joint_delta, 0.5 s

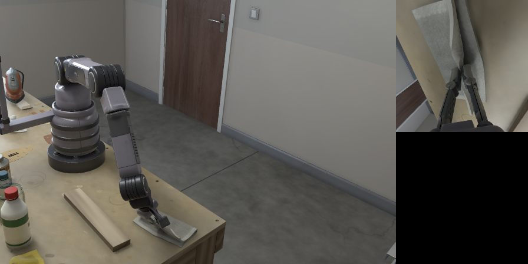R joints 15 72 74 34 53 -51, 498 -42 34, -9 49 -87, 16 -85 -50, 3. Camera 1174 -655 782, -60 67 -44, 72 69 8

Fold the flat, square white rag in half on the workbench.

R500500501500498499522
